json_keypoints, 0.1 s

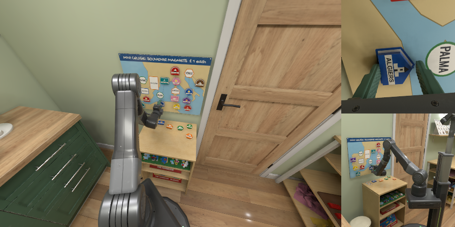R 557 -497 186, 63 -78 2, -1 2 100, 54. Base. Head -40 40. Camera -103 -57 742, 59 -49 -64, -64 -77 0
{"arm": {"points": [481.0, -404.4, 183.3, 557.1, -498.1, 149.1, 556.4, -496.7, 222.7]}, "base": [0.0, 0.0, 0.000], "head": [-0.699, 0.694]}

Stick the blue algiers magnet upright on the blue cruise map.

{"arm": {"points": [482.5, -406.8, 187.5, 558.1, -499.7, 149.7, 558.4, -500.1, 223.4]}, "base": [-0.1, -0.1, 0.000]}
